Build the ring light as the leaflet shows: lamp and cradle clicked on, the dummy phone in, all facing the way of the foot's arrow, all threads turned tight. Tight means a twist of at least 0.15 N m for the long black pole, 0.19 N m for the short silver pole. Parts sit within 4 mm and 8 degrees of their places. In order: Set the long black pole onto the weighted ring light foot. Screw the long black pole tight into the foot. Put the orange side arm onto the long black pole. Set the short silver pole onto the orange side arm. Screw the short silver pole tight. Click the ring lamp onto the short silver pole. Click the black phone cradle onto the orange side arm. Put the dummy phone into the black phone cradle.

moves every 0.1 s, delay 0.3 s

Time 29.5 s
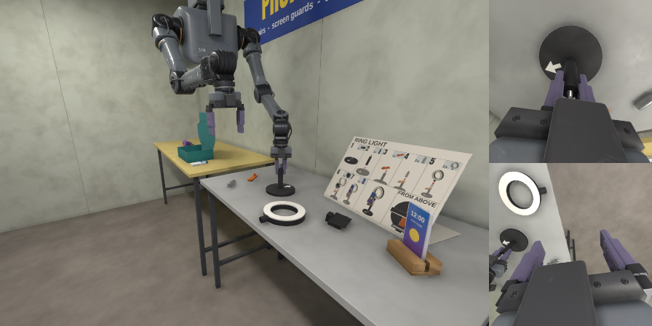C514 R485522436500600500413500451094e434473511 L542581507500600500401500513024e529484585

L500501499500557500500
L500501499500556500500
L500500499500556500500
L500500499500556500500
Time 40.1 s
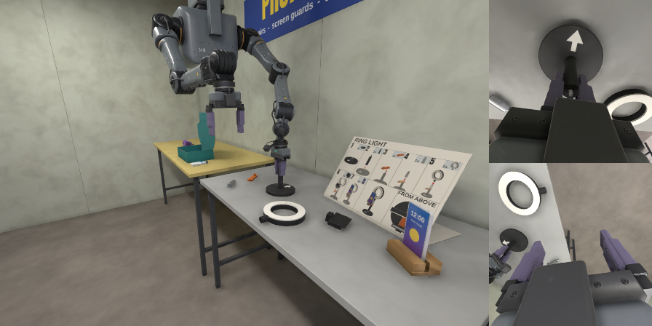C514 R485522436500600500413500451094e434473511 L541582507500600500543500410024e547461561

L500500500500500500500
hold
hold
hold
L500500500500500500516
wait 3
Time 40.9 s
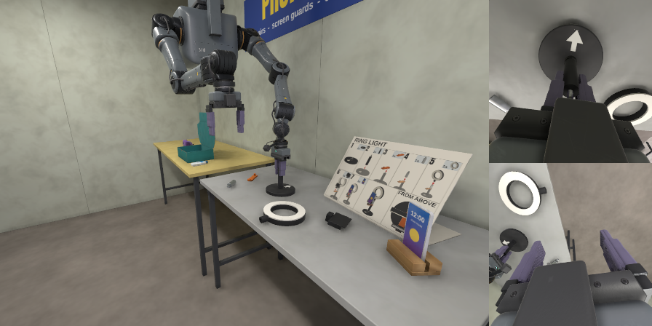C514 R485522436500600500413500451094e434473511 L541582507500600500543500410024e547461560

hold
hold
hold
hold
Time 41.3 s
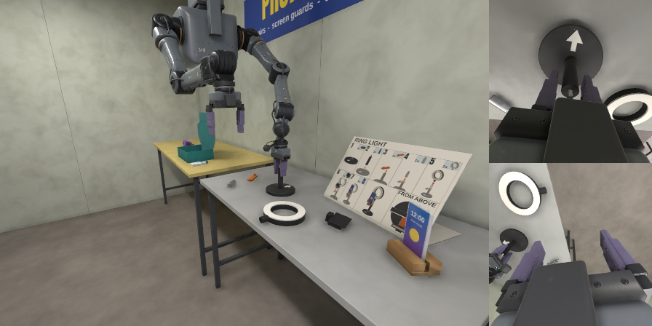C514 R485522436500600500413500451094e434473511 L541582507500600500543500410040e547461560

L501480500500501500500
L502460500
L504451499500501499500
L500455500
L499473500
L500491500
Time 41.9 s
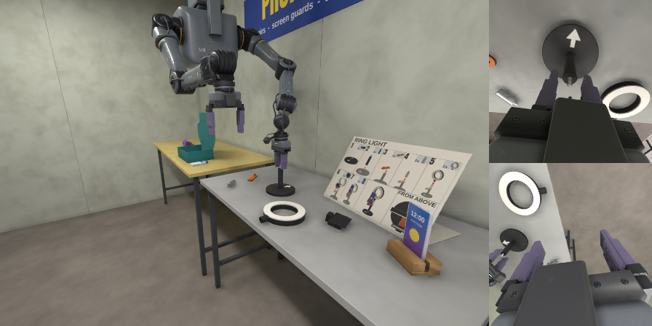C514 R485522436500600500413500451094e434473511 L542571507500600500542500409040e556457563

hold
hold
hold
B500499494
